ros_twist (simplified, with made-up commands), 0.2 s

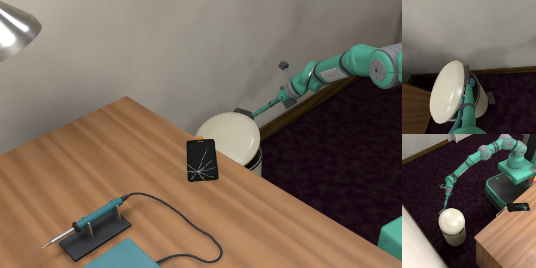R 918 50 445, 57 46 -68, 44 -87 -22, 40. Camera -302 890 1435, 72 -38 -58, -50 -86 -6

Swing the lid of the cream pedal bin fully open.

twist: {linear: {x: -0.055, y: 0.122, z: 0.186}, angular: {x: 0.16, y: 0.30, z: 0.27}}
gripper: {position: 0.040}
